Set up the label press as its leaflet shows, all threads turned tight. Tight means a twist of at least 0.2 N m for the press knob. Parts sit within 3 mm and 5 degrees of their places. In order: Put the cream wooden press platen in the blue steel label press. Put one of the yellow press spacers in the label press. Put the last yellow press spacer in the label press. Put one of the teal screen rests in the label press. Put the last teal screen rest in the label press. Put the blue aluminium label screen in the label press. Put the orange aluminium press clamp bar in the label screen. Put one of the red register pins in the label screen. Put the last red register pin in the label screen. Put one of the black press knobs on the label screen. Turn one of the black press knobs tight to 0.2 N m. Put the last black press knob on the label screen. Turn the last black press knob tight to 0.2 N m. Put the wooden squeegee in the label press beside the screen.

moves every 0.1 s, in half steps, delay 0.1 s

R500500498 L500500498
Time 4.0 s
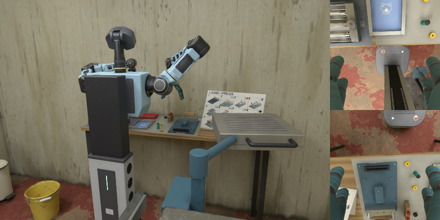C514 R511571627500600500405500531112t519434631i519566631m481566631r481434631e543493561 L441571661500600500595500468112t519566631i519434631m481434631r481566631e366530659

R500494498 L500494498
R498482498e500482502 L498482498e500484500
R498462498e498464502 L498462498e500466500
R497446497e498450500 L498446498e500450500
R499438496e500446500 L499438496e502444500
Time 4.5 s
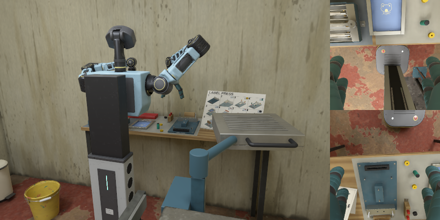C514 R511568627500600500405500531112t519434631i519566631m481566631r481434631e543491561 L441569661500600500595500468112t519566631i519434631m481434631r481566631e366528659

R499436496e500444500 L499436496e502442500
R500438498e500444502 L500438498e502444500
R500442498e498444502 L500442498e502444500
R498448498e499446504 L498448498e500448500
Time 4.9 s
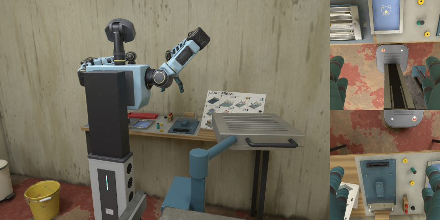C514 R511558627500600500405500531112t519434631i519566631m481566631r481434631e543482560 L441558661500600500595500469112t519566631i519434631m481434631r481566631e366519659

R498452498e499448506 L498454498e500450500
R498464498e502452508 L498464498e498458500
hold
hold
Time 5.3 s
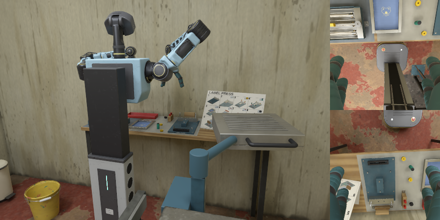C514 R511550627500600500405500531112t519434631i519566631m481566631r481434631e543473561 L441551661500600500595500468112t519566631i519434631m481434631r481566631e366510659

hold
hold
hold
hold
R516504498e516516500
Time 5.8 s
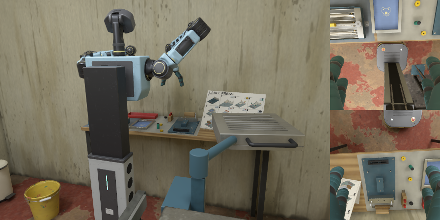C514 R511549627500600500405500531112t519434631i519566631m481566631r481434631e543471561 L441550661500600500595500468112t519566631i519434631m481434631r481566631e366509659

R535510502e531532499
R557520506e538540494
R572524508e533540492
R578526509
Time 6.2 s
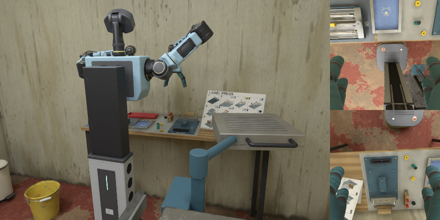C514 R517551628500600500405500531112t519434631i519566631m481566631r481434631e547475560 L441550661500600500595500468112t519566631i519434631m481434631r481566631e366509659

R577526507
R567522505502500498500
R552518505
R531510503
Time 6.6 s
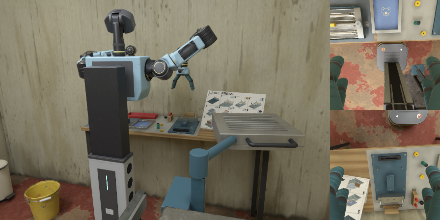C514 R529555629499600500405499531112t519434631i519566631m481566631r481434631e551481558 L441550661500600500595500468112t519566631i519434631m481434631r481566631e366509659

R515504501
hold
hold
hold
hold
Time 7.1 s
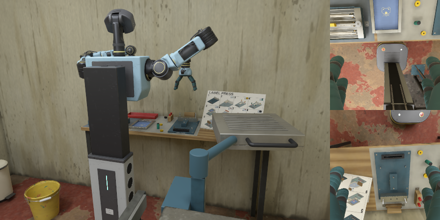C514 R532557630500600500405500531112t519434631i519566631m481566631r481434631e552482558 L441550661500600500595500468112t519566631i519434631m481434631r481566631e366509659

hold
R497496497
hold
hold
R497498497
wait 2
B502500498
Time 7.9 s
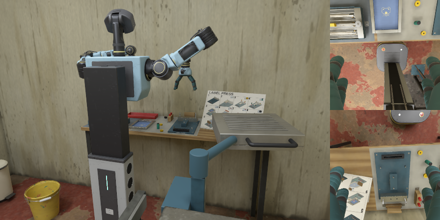C514 R532556630500600500405500531112t519434631i519566631m481566631r481434631e552482558 L441550661500600500595500468112t519566631i519434631m481434631r481566631e366509659

B509499492
B520497483
B530496474
B538495467
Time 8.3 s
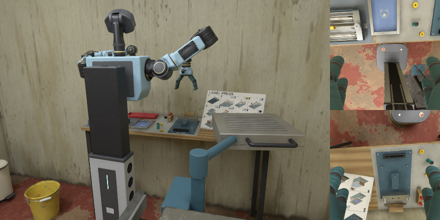C514 R535556630501600501406500534112t519434631i519566631m481566631r481434631e554482559 L445549664500600500594500466112t519566631i519434631m481434631r481566631e370509665

B544494462
B548493458
B550492456
B549492457
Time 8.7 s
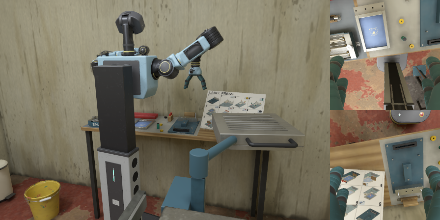C514 R552556636500600500410500544112t519434631i519566631m481566631r481434631e562482562 L466550680500600500590500456112t519566631i519434631m481434631r481566631e391509687

B546493460
L498498495 B541494464
B535495470
B526496477
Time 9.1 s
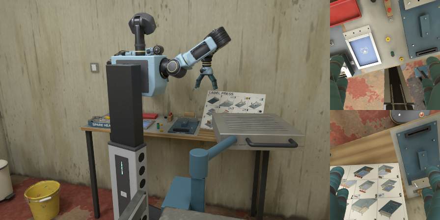C514 R570556639500600500416500554112t519434631i519566631m481566631r481434631e571482563 L490550692500600500584500445112t519566631i519434631m481434631r481566631e417509709

B516498486
hold
hold
hold
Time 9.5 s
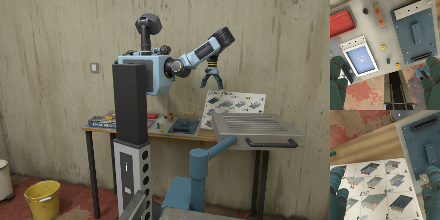C514 R578557639500600500419500558112t519434631i519566631m481566631r481434631e574482564 L501550697499600500581500441112t519566631i519434631m481434631r481566631e427509717

hold
hold
hold
hold
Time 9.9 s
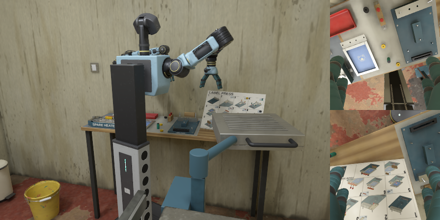C514 R576556638500600500419500558112t519434631i519566631m481566631r481434631e574482564 L499549696500600500581500442112t519566631i519434631m481434631r481566631e427509717

hold
hold
hold
hold
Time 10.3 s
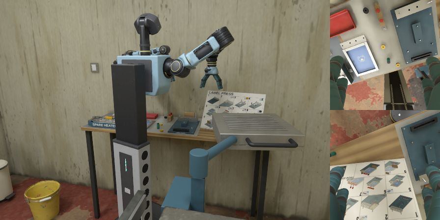C514 R577556639500600500419500558112t519434631i519566631m481566631r481434631e574482564 L499550696500600500581500441112t519566631i519434631m481434631r481566631e427509717

hold
Rt500507500i500493500m500493500r500507500 L479512512500490500500t500493500i500507500m500507500r500493500
Rt500512500i500488500m500488500r500512500 L456524523500478500500t500488500i500512500m500512500r500488500
Rt500511500i500489500m500489500r500511500 L426540541500466500500t500488500i500512500m500512500r500488500
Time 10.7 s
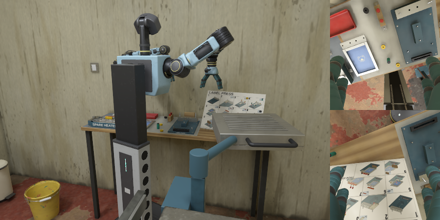C514 R577556639500600500419500558112t519436631i519564631m481564631r481436631e574482564 L499550697500600500582500442112t519564631i519435631m481435631r481565631e426509717

Rt500511499i500489499m500489499r500511499 L407552552500456500500t500489500i500511500m500511500r500489500
Rt500511500i500489500m500489500r500511500 L396560560500450500500t500490500i500511500m500511500r500489500
Rt500511500i500489500m500489500r500511500 L392564565500448500500t500489501i500517501m500517501r500483501
Rt500512500i500488500m500488500r500512500 L392564565501446502500t500497500i500503500m500503500r500497500
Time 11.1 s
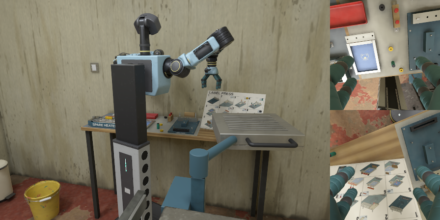C514 R577556639500600500419500558083t519451631i519550631m481550631r481450631e574482564 L486558705500600500593500462083t519549631i519450631m481450631r481550631e411514716

Rt500512500i500489500m500489500r500511500 L391564563501446502500t500492500i500512500m500512500r500488500
Rt500511500i500489500m500489500r500511500 L393564562501446502500t500501499i500497499m500497499r500502499
Rt500505500i500490500m500490500r500510500 L393564562501446502500
Rt500504500i500495500m500495500r500505500 L393564562501446502500i500495499m500495499
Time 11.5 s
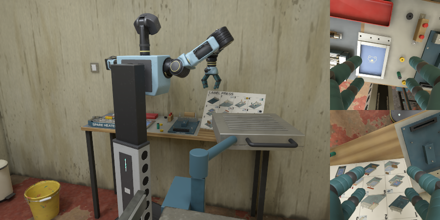C514 R577556639500600500419500558055t519466631i519537631m481537631r481463631e574482564 L468569716500600500600499492065t519541632i519460632m481460632r481540632e392519710

Rt500504499i500496499m500496499r500504499 L392562565501446502500
Rt500512498i500485497m500485497r500515497 L392562565501448502500
Rt500501500i500499500m500499500r500501500 L391564563501448502500r500501500
Rt500497501 L393564562503446501500
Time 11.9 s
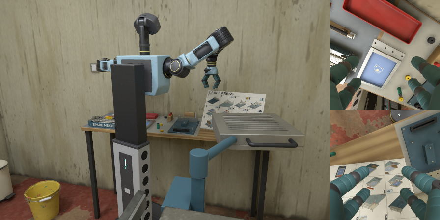C514 R576556639500600500419500558040t519473630i519529631m481529631r481471631e574482564 L451579727500600499597500523073t519545631i519455631m481455631r481544631e378522701

Rt500494501 L393562562503446501500
L393562562503446501500
Ri500501500m500501500r500499500 L394562564501448502500
L394564564501446502500
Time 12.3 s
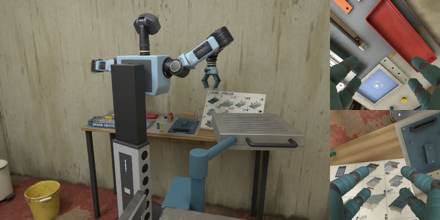C514 R576556639500600500419500558044t519470631i519530631m481530631r481470631e574482564 L433590737500600499586500552074t519545631i519455631m481455631r481545631e371522694

L394564564501446502500
L394564564503446501500
L394562564503446501500
L394562564503446501500
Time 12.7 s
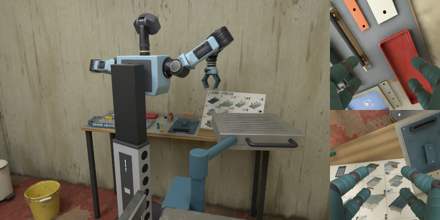C514 R576556639500600500419500558045t519469631i519530631m481530631r481470631e574482564 L415601748500600499566501575074t519545631i519455631m481455631r481545631e370522692

L396564563503448501500
L404570558503452501500
L418576550503458501500
L447574533503472501500
